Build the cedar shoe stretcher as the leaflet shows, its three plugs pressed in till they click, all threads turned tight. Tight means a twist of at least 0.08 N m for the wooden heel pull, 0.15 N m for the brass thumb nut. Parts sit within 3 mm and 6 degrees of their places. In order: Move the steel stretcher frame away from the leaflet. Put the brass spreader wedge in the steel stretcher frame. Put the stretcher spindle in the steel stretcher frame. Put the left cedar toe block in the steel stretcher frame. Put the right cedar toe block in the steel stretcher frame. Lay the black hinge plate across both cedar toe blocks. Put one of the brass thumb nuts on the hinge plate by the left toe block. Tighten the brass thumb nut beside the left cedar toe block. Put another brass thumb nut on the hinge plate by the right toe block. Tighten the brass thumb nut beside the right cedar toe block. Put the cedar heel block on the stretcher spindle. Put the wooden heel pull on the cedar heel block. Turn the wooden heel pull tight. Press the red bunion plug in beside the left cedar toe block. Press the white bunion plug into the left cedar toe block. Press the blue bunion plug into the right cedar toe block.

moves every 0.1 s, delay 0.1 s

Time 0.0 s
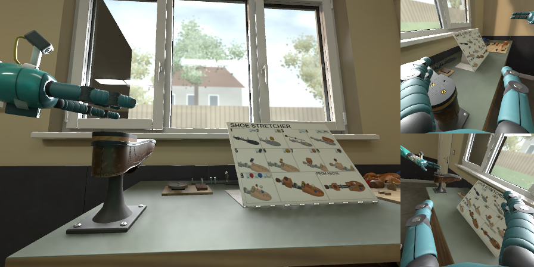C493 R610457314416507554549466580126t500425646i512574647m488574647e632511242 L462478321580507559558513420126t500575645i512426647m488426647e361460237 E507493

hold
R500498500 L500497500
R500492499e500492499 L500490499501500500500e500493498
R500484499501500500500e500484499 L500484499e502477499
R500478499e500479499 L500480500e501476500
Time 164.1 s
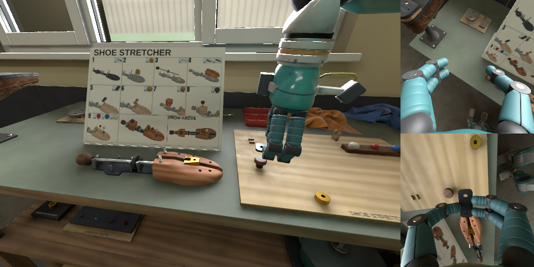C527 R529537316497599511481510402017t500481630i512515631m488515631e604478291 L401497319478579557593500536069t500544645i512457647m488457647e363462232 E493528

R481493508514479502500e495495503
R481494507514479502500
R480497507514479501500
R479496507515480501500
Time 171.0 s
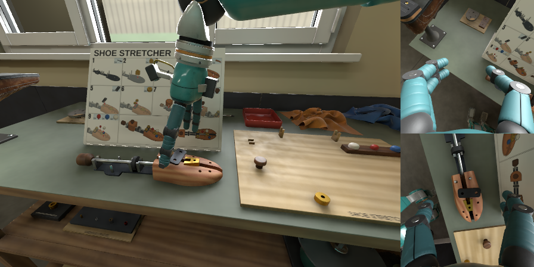C527 R489538326480598506526500597126t500425646i512573647m488573647e572473304 L401497319478579557593500536069t500544645i512457647m488457647e363463232 E493528

Rt500512500i500489500m500489500
Ri500489500
Rt500510499i500490499m500490499
Rt500507499i500490499m500490499
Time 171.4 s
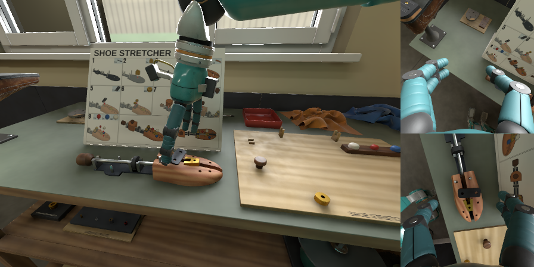C527 R489538326480598506526500597108t500437646i512562647m488562647e572473304 L401497319478579557593500536069t500544645i512457647m488457647e363463232 E493528

Rt500506500i500490500m500490500
Rt500505500i500489500m500489500
Rt500506500i500495500m500495500
Rt500507500i500496500m500496500
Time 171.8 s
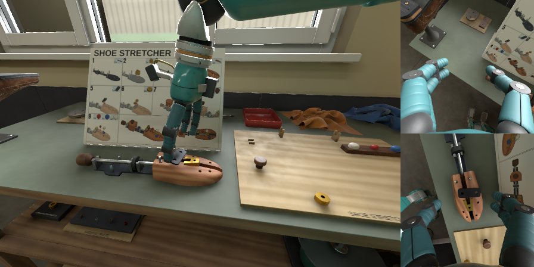C527 R489538326480598506526500597089t500444646i512550647m488550647e572473304 L401497319478579557593500536069t500544645i512457647m488457647e363463232 E493528

Ri500500499m500500499
Rt500504501i500493500m500493500
Rt500499500i500498500m500498500
Rt500503499
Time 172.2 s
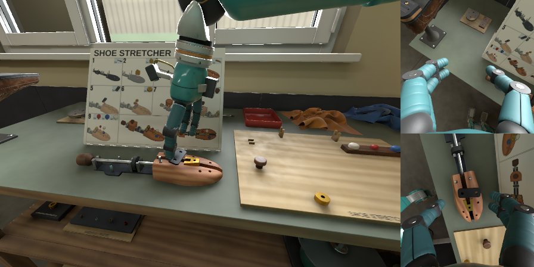C527 R489538326480598506526500597080t500449646i512546647m488546647e572473304 L401497319478579557593500536069t500544645i512457647m488457647e363463232 E493528

Rt500512499i500491500m500491500
Rt500502500i500501500m500501500
Rt500499500i500502500m500502500
hold
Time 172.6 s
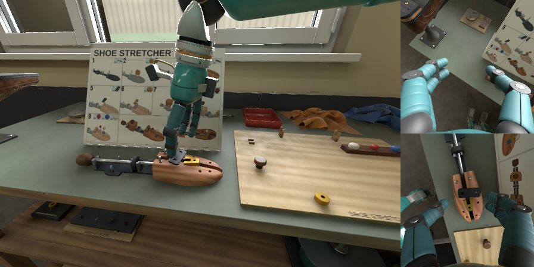C527 R489538326480598506526500597074t500454646i512545647m488545647e572473304 L401497319478579557593500536069t500544645i512457647m488457647e363463232 E493528

Ri500502500m500502500
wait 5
R499504500501500500500t500501500i500499500m500499500
R498507500501500501500
R497511500501501501500
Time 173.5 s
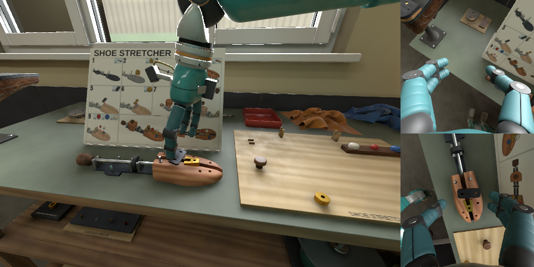C527 R488540326480598506526499597077t500452645i512547647m488546647e572474304 L401497319478579557593500536069t500544645i512457647m488457647e363463232 E493528

R497514501501501501500
R497515500
R497513501
R497511501
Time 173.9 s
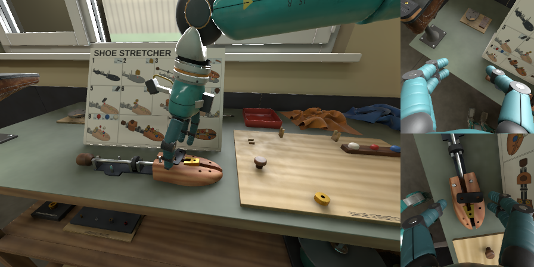C527 R487546326479598507527498596077t500453645i512546647m488546647e570477303 L401497319478579557593500536069t500544645i512457647m488457647e363463232 E493528

R498509500
R499506500
R499504501
hold
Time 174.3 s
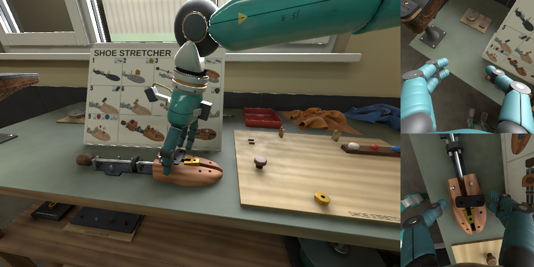C527 R486548326479598507527498596077t500453645i512546647m488546647e569479303 L401497319478579558593500536069t500544645i512457647m488457647e363462232 E493528

hold
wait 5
R500499500t500504500i500496500m500496500
Ri500495500m500495500
Rt500504500i500495500m500495500
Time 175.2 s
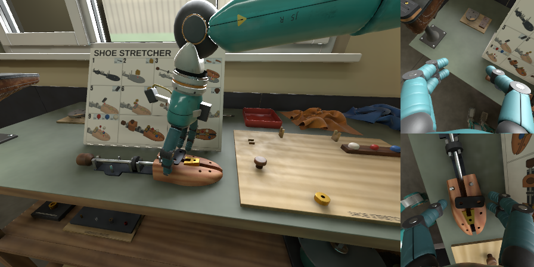C527 R486548326479598508527498596071t500455645i512544647m488544647e569479303 L401497319478579557593500536069t500544645i512457647m488457647e363463232 E493528

Rt500505500i500495500m500495500
Rt500505500i500495500m500495500
Rt500505500i500495500m500495500
Rt500505500i500495500m500495500
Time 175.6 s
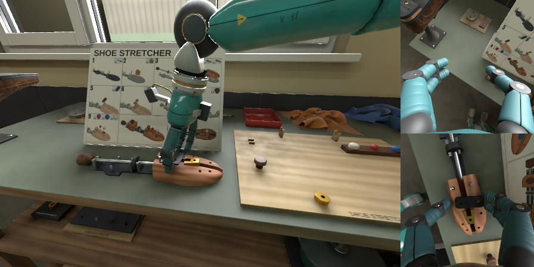C527 R486548326479598507527498596061t500460645i512538647m488538647e569479303 L401497319478579557593500536069t500544645i512457647m488457647e363463232 E493528

Rt500505500i500495500m500495500
Rt500505500i500495500m500495500
Rt500505500i500495500m500495500
Rt500499500i500495500m500500499
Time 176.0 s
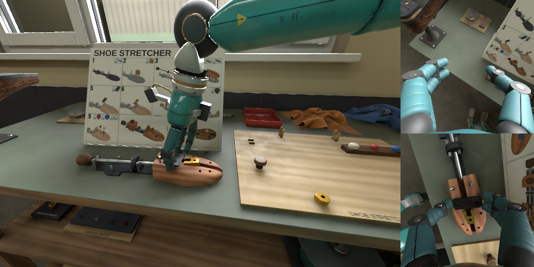C527 R486548326479598507527498596052t500465646i512533647m488535647e569479303 L401497319478579557593500536069t500544645i512457647m488457647e363463232 E493528

Rt500501500i500499500m500499500
Rt500505499i500498499m500496499
Rt500510498i500496499m500493499
Rt500512498i500493499m500492499
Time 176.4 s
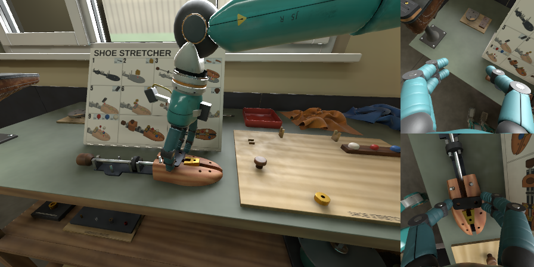C527 R486548326479598507527498596050t500465645i512532647m488534646e569479303 L401497319478579557593500536069t500544645i512457647m488457647e363463232 E493528

Ri500493499m500492499
Ri500492499m500491499
hold
hold
hold
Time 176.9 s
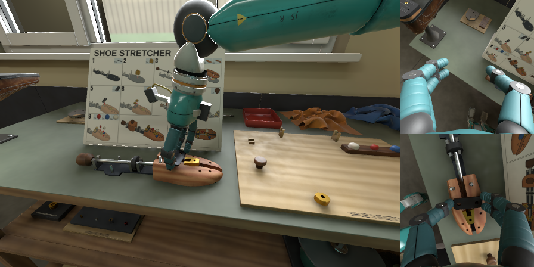C527 R486548326479598508527498596049t500467645i512531647m488534647e569479303 L401497319478579557593500536069t500544645i512457647m488457647e363463232 E493528

R501499500
R501497500
R500494500
R499493500t500509498i500494499m500490498
R499490500m500489498
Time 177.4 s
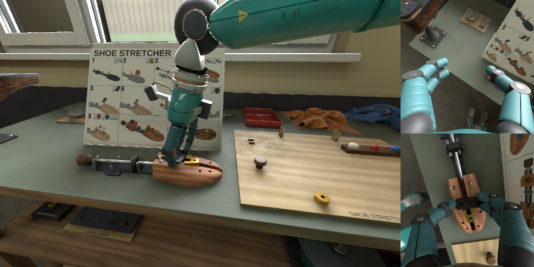C527 R486547326479598508527498596040t500471645i512525646m488532647e570478303 L401497319478579557593500536069t500544645i512457647m488457647e363463232 E493528

R500489500m500488498
R500489500m500487498
R500490500t500508499
R500494500
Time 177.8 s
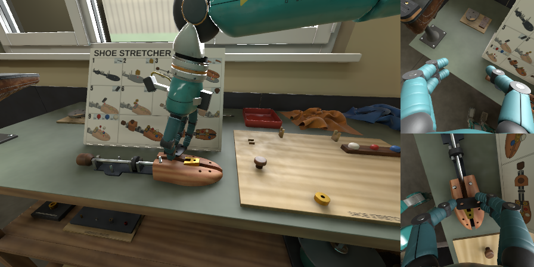C527 R486542326479597508527498596038t500472645i512522645m488533647e570475304 L401497319478579558593500536069t500544645i512457647m488457647e363463232 E493528

R500498500
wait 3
Rt500509498m500485497
hold
hold
R499500500501499499500
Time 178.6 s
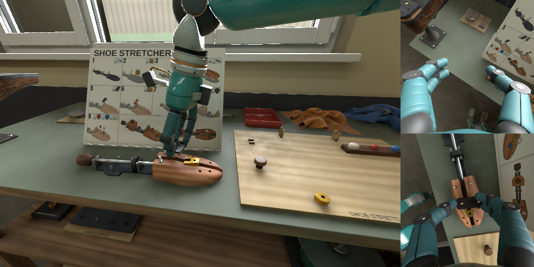C527 R486541326479598508527498596037t500473645i512521645m488533648e570475304 L401497319478579557593500536069t500544645i512457647m488457647e363463232 E493528

R497499499502498497500
R495499499502497495500
R493499499503496494500
R493500499503496494500
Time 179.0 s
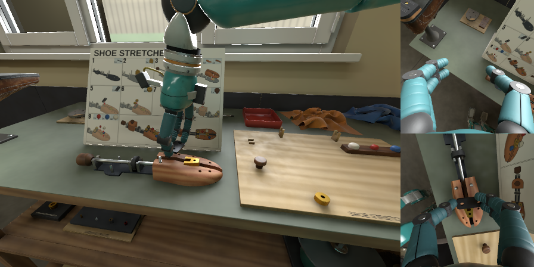C527 R484541326485598510522493597037t500473645i512521645m488533648e565473304 L401497319478579557593500536069t500544645i512457647m488457647e363463232 E493528

R493500498503496493500
R493500498503496493500
R493499499503496493500
R493499499503496493500
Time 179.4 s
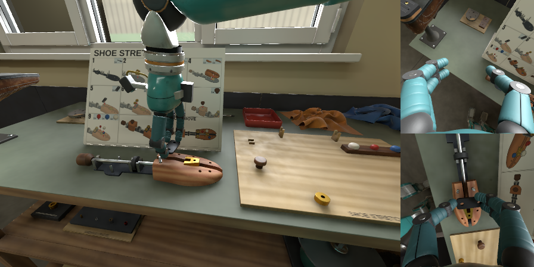C527 R481541325495599514515487598037t500473645i512521645m488533648e557471305 L401497319478579557593500536069t500544645i512457647m488457647e363463232 E493528

R492500498503496493500
R493500498503496494500i500500501m500485496
R493500498503496494500
R493500499503496493500
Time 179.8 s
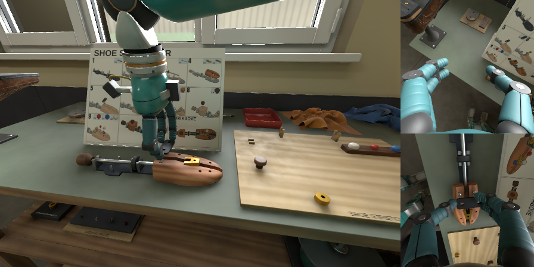C527 R479541325503598518508482598037t500473645i512521646m488533648e549470304 L401497319478579557593500536069t500544645i512457647m488457647e363463232 E493528

R494500499503496494500
R496503499502497496500m500486497
R497504499501498498500
R499504500
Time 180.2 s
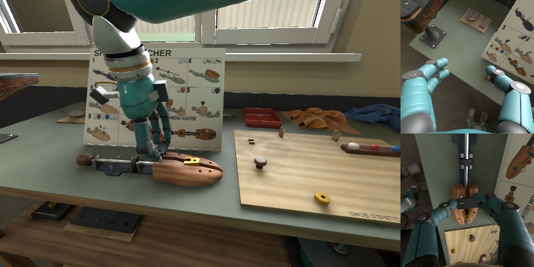C527 R477542325509597521502478598037t500473645i512521646m488533648e544469304 L401497319478579557593500536069t500544645i512457647m488457647e363463232 E493528

R500503500
R500502500
hold
hold
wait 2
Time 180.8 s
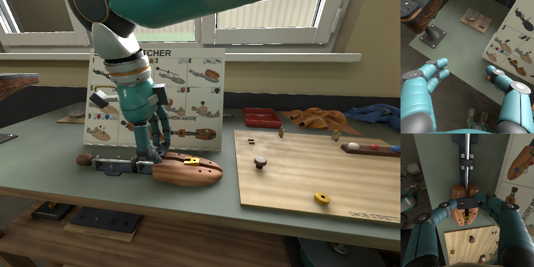C527 R477543325509597521502478598037t500473645i512521646m488533648e543470303 L401497319478579557593500536069t500544645i512457647m488457647e363463232 E493528

hold
R500501500499501502500
R500502500499501503500
hold
R500500500
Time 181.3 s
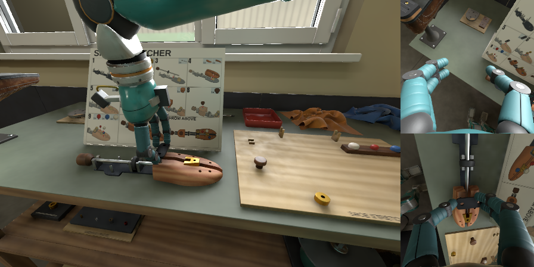C527 R476543325507598520503479598037t500473645i512521646m488533648e545471304 L401497319478579557593500536069t500544645i512457647m488457647e363463232 E493528

hold
R500501500
R500503500
R500504500
R500503500
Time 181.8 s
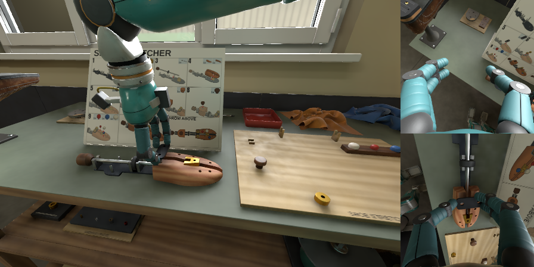C527 R476544325507598520503479598037t500473645i512521646m488533648e545471304 L401497319478579557593500536069t500544645i512457647m488457647e363463232 E493528

R500503500
R500503500
R500504500
R500504500
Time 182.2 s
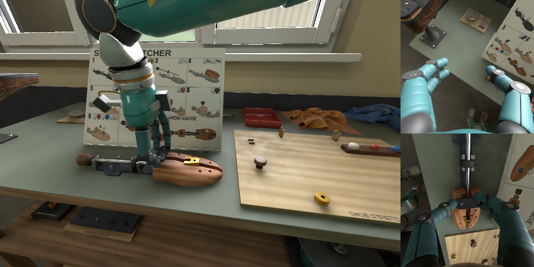C527 R476546325507598520503479598037t500473645i512521646m488533648e544472303 L401497319478579557593500536069t500544645i512457647m488457647e363463232 E493528

R500504500
R500503500i500501500m500485496
R500502500
hold
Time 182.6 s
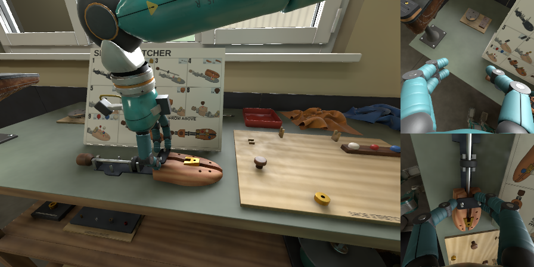C527 R476547325507598521503479598037t500473645i512521646m488533647e544473303 L401497319478579558593500536069t500544645i512457647m488457647e363463232 E493528

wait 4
R500501500
R500502500t500506498m500489497
Rt500502499m500496499
Rt500499500m500501500
Rt500498500i500502500m500502500
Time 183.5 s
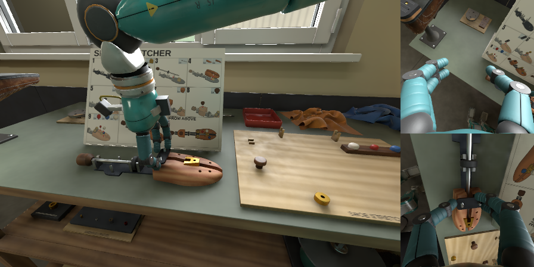C527 R476547325507598521503479598038t500472645i512522646m488534647e544473303 L401497319478579558593500536069t500544645i512457647m488457647e363463232 E493528

Rt500496500i500504500m500504500
Rt500495500i500505500m500505500
Rt500488501i500517501m500512500
R500500500i500516501m500507500
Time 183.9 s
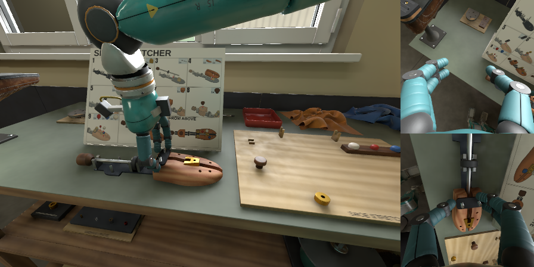C527 R476548325507598521503479598047t500468645i512526646m488538647e544473303 L401497319478579557593500536069t500544645i512457647m488457647e363463232 E493528

Rt500492500m500502499
hold
Rm500498500
hold
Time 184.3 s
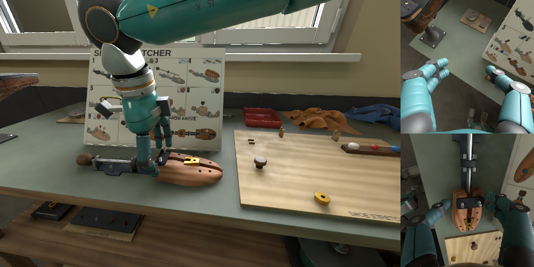C527 R476548325507598520503479598066t500458645i512540647m488542646e544473303 L401497319478579558593500536069t500544645i512457647m488457647e363462232 E493528

R500499500
R500496500
R500492500
R500485500
R500480500
